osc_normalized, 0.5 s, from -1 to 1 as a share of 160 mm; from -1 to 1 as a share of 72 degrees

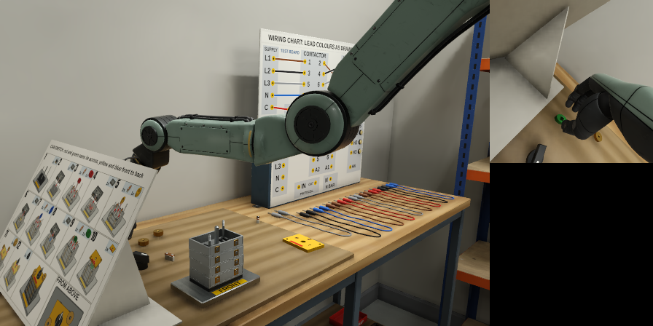R 644 449 72, 0 0 -100, 83 56 0, 30, tips 19 32 148, 31 81 150, 8 81 150, -13 48 80. Base. Camera -262 517 399, 91 -37 -19, -38 -93 2

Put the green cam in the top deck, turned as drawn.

[0.003, -0.005, -0.237, 0.000, 0.000, 0.000, 0.48, 0.000, 0.000, 0.000, 0.000, 0.000, 0.000, 0.000, 0.000, 0.000, 0.000, 0.000, 0.000, 0.000, 0.000, 0.000]
